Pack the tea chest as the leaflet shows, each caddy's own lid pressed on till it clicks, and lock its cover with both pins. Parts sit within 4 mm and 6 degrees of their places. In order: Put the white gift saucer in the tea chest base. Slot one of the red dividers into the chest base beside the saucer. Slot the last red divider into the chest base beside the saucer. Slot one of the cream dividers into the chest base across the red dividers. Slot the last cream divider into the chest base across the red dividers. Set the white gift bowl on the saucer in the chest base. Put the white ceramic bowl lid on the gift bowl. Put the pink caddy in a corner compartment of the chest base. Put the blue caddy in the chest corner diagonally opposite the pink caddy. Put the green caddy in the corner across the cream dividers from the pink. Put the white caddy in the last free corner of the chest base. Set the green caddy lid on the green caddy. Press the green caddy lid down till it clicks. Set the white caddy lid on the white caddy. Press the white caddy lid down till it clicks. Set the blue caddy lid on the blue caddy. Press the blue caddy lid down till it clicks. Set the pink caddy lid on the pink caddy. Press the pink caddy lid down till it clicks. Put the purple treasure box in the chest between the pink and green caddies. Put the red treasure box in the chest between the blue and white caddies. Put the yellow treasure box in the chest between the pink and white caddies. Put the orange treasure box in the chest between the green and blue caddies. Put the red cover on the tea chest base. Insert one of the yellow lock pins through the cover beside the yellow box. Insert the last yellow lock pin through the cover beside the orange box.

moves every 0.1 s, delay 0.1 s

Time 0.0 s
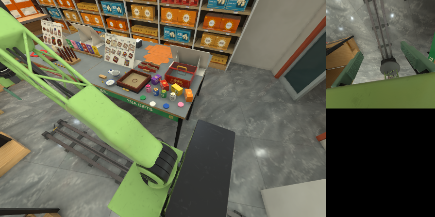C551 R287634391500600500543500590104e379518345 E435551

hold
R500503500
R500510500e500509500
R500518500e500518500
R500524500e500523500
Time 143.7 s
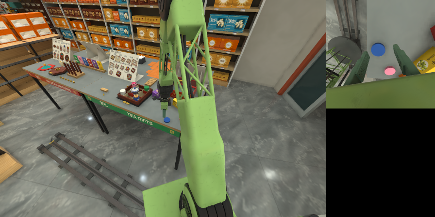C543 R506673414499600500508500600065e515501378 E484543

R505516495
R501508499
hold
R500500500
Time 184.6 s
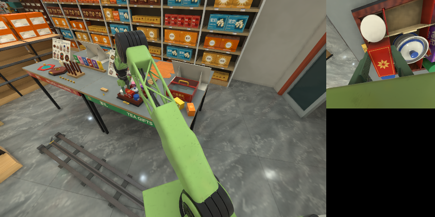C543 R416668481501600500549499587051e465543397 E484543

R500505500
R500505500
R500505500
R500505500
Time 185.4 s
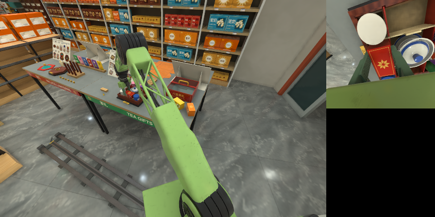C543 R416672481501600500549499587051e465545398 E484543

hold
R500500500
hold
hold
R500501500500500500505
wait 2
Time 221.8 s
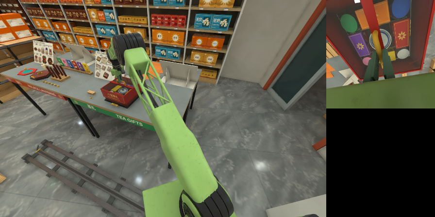C543 R405648489499600500458499409011e462545397 E484543

R500504500
R500504500
R500503500
R501503500
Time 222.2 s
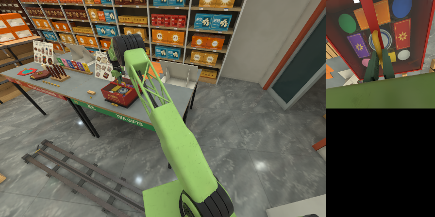C543 R405650489500600499458499409011e462546398 E484543

R501503500
R500503499
R500504499
R500503500
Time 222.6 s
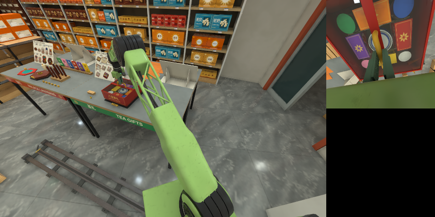C543 R405653489499600499458499409011e462547398 E484543

R500503500
R500503500
R500502500
R500501500
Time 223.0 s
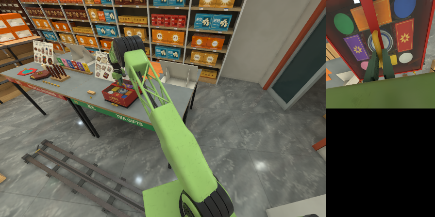C543 R405655489499600499458499409011e461548399 E484543

R500501500
R500501500
R500500500
hold
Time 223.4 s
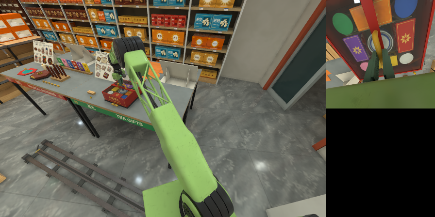C543 R405656489500600499458499409011e461549399 E484543

hold
R500500500501500500520
hold
hold
hold
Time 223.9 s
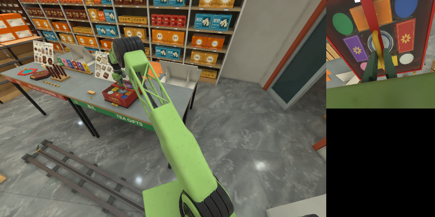C543 R405656489500600500458500409032e461548399 E484543

hold
hold
R500491500
R500480500500501500495
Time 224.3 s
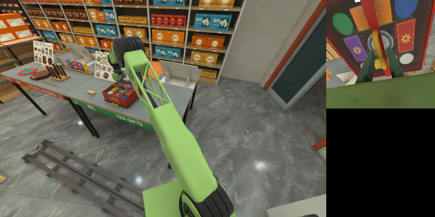C543 R405655489500600500458500409032e461548398 E484543

R497465502500504500500
R491460506500507500500
R480474515500509500500
R473494521499510499500
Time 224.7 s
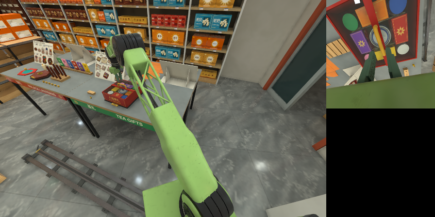C543 R400640493499600500450500414027e460548398 E484543

R478510517499508499500
R490513508500505500500
R498507502
hold
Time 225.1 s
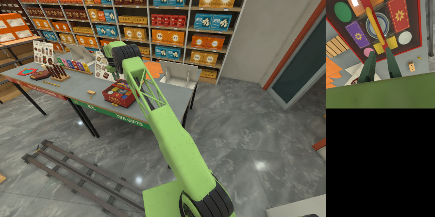C543 R395644497500600500443500418027e456558402 E484543

hold
hold
B501501501
B505506505
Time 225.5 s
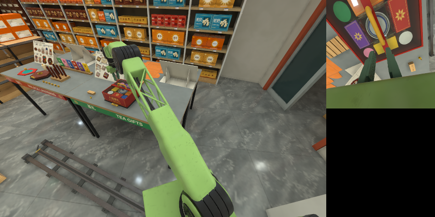C543 R395644497500600500443500418027e456558402 E484543

B514517512
B523529521
B531539528
B537543532
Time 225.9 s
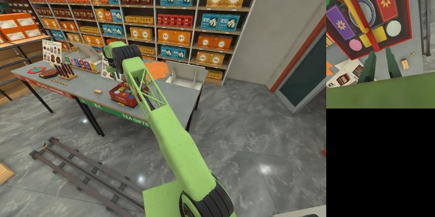C543 R395645497500600500443500418027e456558402 E484543

B540543532
B538540531
B532534527
B525525520
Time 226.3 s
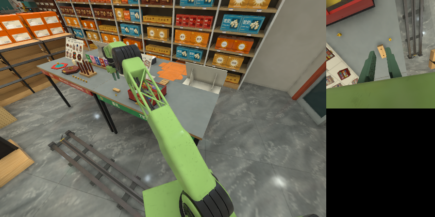C543 R395645497500600500443500418027e456558402 E484543

B515513511
hold
hold
hold
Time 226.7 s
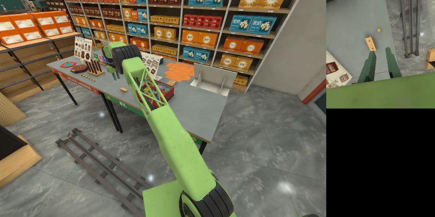C543 R395644497500600500443500418027e456558402 E484543

hold
hold
hold
R500508500500500499500
R500517500499500498500
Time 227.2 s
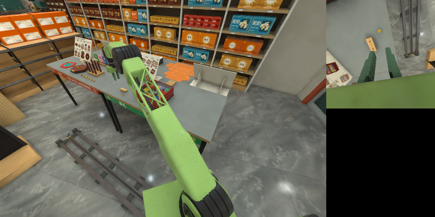C543 R395645497500600500443500418027e456559402 E484543

R500531499498500497500
R501541499497500496500
R502548499497500496500
R502549500497500496500
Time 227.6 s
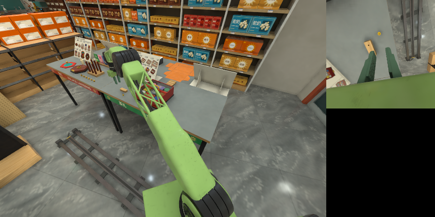C543 R395659497505600496443500418027e453569406 E484543

R501543499497500496500
R500537499498500496500
R501526499499500497500
R501515500
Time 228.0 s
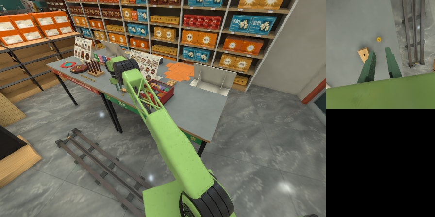C543 R396676496511599493443500418027e450581409 E484543

R500506500
R500502500
hold
R500500500499500500500
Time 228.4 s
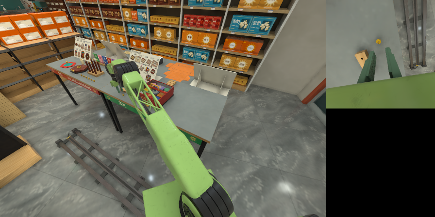C543 R396679496511599493443500418027e449582409 E484543

hold
hold
hold
hold
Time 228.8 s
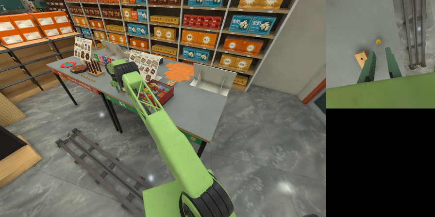C543 R396679496511599492443500418027e449582409 E484543

hold
R501505500501499500474
R502511499
R503513498
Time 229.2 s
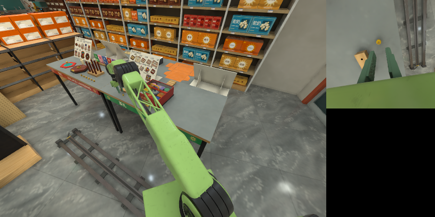C543 R396682496511599493443500417012e449582409 E484543

R505510497
R506505497
R506502496
R505501496
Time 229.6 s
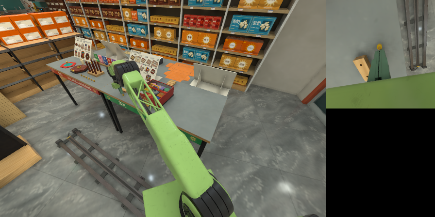C543 R398684495511599493443500418000e450580409 E484543

R505501496
R505500496
R505500497
R505499497
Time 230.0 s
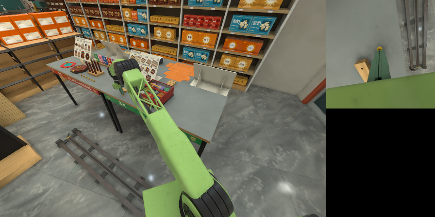C543 R400684493511599493443500417000e451577408 E484543

R504499498500500500524
R501498499
R498497501
R497496502
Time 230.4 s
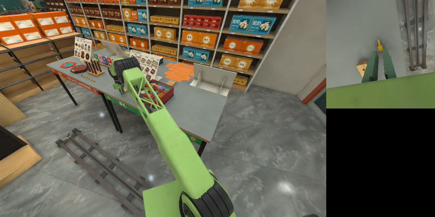C543 R401684493511599493443500418024e452576408 E484543

R497496501
R498497501
hold
hold
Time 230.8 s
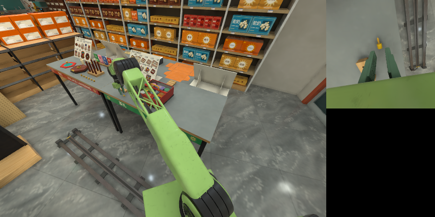C543 R400682493511599493443500417024e451576408 E484543

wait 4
R502504498499502499496
R504509497499504499500
R504512498
R503510499
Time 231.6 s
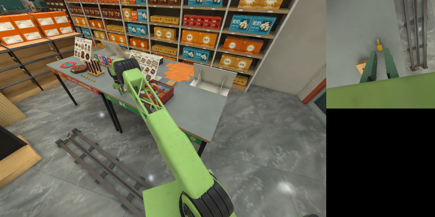C543 R401685493512599491441500420020e452577409 E484543

R501509499
R500507499
R500503499
hold
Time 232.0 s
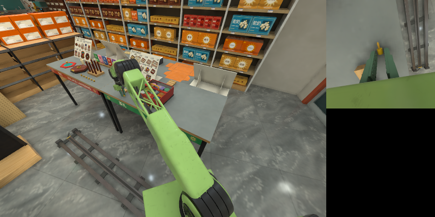C543 R402688492512599491441500420020e451578409 E484543

R500500500500500500487
hold
hold
hold
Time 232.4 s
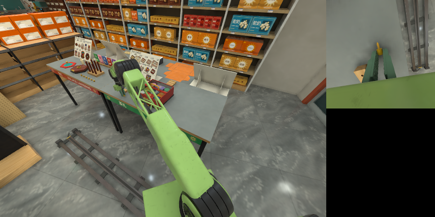C543 R402688492512599491441500420012e451578409 E484543

hold
hold
R500500500500500500504
hold
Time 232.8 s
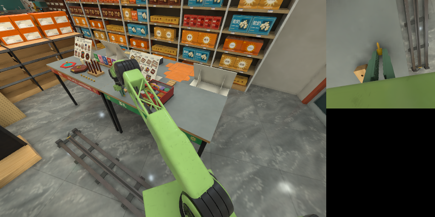C543 R402688492512599491441500420012e451578409 E484543

R501500500
hold
R501500500
hold
hold
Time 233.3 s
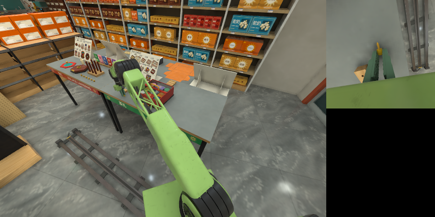C543 R402688492512599491441500420012e452578409 E484543

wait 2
R500492500
R501484500
R509476504
R520476509
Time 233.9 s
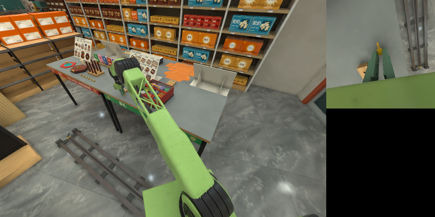C543 R404682493512599492441500419012e453574408 E484543

R533486514
R542498517500499500500
R548504520
R548504520500499500500
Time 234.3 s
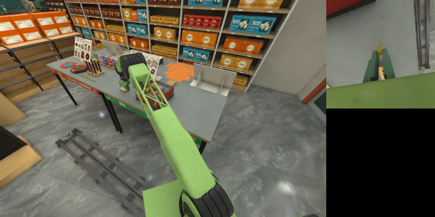C543 R420679500512599492441500419012e463570412 E484543

R547504520500499500500
R547506520500499500500
R543505518
R536503516500499500500
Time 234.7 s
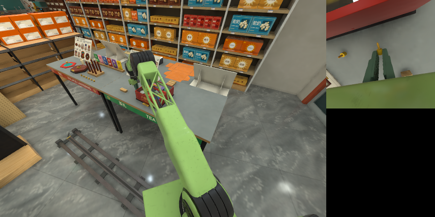C543 R439681508511599492442500418012e475570418 E484543

R525502511
R516502507
R507501503
hold
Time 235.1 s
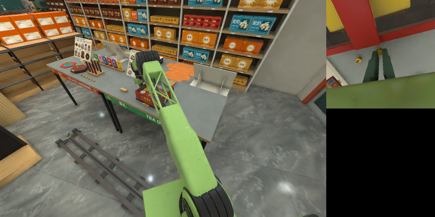C543 R447682512512599492443500418012e479570420 E484543

hold
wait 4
R501500499
R502500497
R502500496
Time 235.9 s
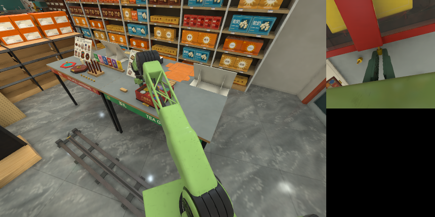C543 R448682511512599492443500418012e479569420 E484543

R502500496
R503501496
R503500496
R503499496
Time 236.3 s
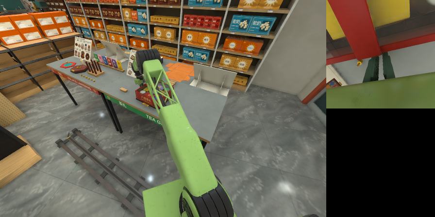C543 R449682509512599492443500418012e480567419 E484543

R504499497
R504500497
R504501497
R504501497
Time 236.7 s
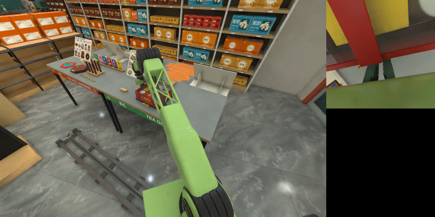C543 R450682508512599492443500418012e481565418 E484543

R504500497
R504500497
R503501497
R503501498
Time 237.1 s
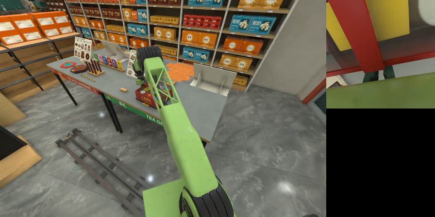C543 R452682507512599492443500418012e482564418 E484543

R503501498
R502501498
R500500500
hold
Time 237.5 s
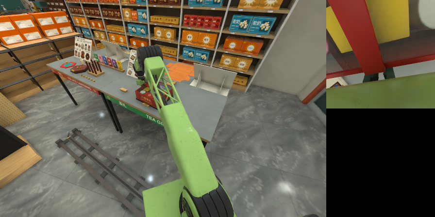C543 R452682507512599492443500418012e482563418 E484543

hold
hold
hold
hold
R500501500500500500510
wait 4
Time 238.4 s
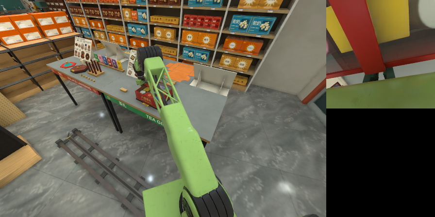C543 R452682507512599492443500418012e482563418 E484543

hold
hold
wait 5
R499500500
hold
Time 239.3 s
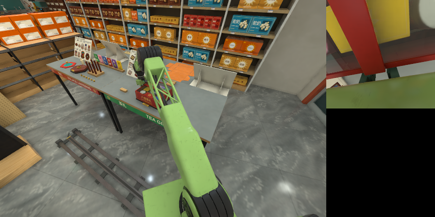C543 R452682507512599492443500418022e482564418 E484543

hold
hold
R500492500
R500483500
R500469500
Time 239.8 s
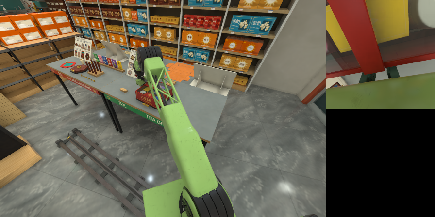C543 R452679507512599492443500418022e482562417 E484543

R500458500
R500451500
R499453503500500499504
R497470518
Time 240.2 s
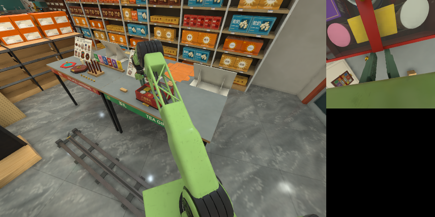C543 R452662507512599492443500418022e484553413 E484543

R496489534
R496505541
R496510539
R496520535
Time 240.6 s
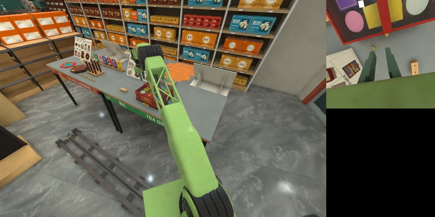C543 R450657520512599492443500418026e482572422 E484543

R497534531
R498541521
R500541511
R501532503
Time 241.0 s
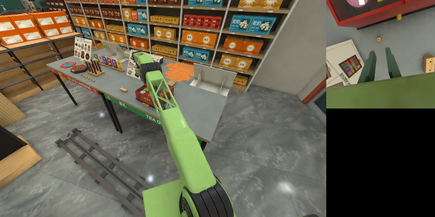C543 R449671531512599491443500418026e481595429 E484543

R501523501
R500513500
hold
hold
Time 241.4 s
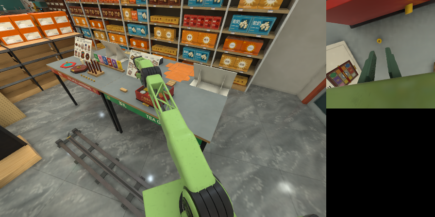C543 R449679531512599492443500418026e481598430 E484543

hold
hold
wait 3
R501506499501499501474
R502512498
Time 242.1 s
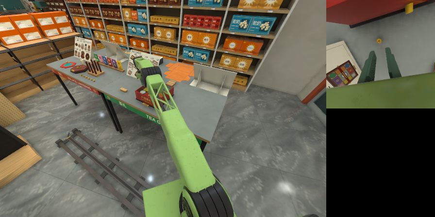C543 R449679531512599492443500418026e481596430 E484543

R503513496500500501500
R504512496
R505506496
R506502496
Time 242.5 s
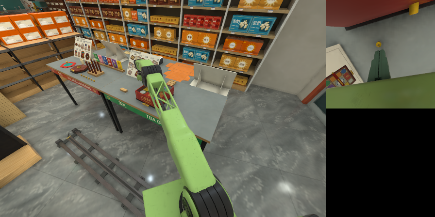C543 R451684530511599492443500418000e482593429 E484543

R506501496
R506500496
R505500496
R505500497
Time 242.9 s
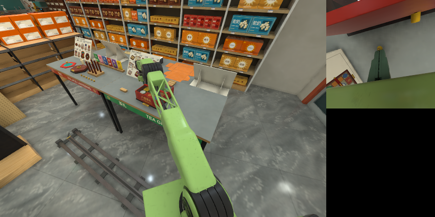C543 R453685528511599492443500418000e484589429 E484543

R504500497
R503499497500500500524
R501497499
R499496501
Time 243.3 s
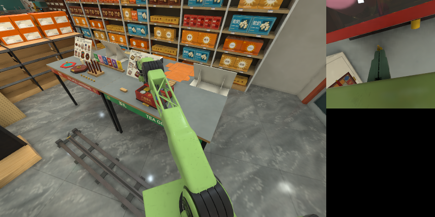C543 R455684527511599492443500418008e484586428 E484543

R497496502
R497496502
hold
hold
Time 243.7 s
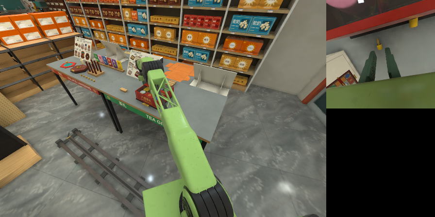C543 R454683528511599493443500418024e484587428 E484543

hold
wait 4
R502504499500500500496
R503507497500499499500
R503510497
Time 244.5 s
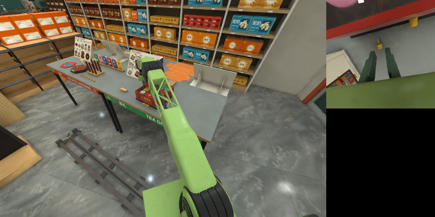C543 R455684527512599493444500417020e484587428 E484543

R502510498
R501509500
R501506500
R500503500
